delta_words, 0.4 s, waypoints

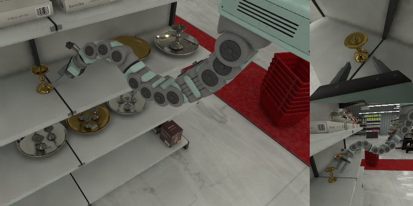R -384 813 989, -73 69 2, 3 0 100, 77. Base. Camera 882, 5 69 73, 100 -8 0

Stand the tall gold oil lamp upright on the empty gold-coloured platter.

R left 79 down 23 away 2 tipaway 0 B500500500
